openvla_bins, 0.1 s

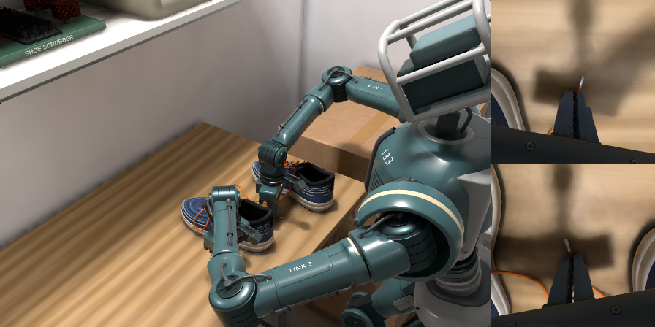R 78 143 1370, 3 82 58, -32 56 -77, 4. L -42 254 1211, 3 83 56, -75 39 -53, 3. Base. Camera 919, -3 -82 -57

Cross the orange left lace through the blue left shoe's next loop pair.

128 128 128 128 128 128 0 128 128 128 128 128 128 0 128 128 128
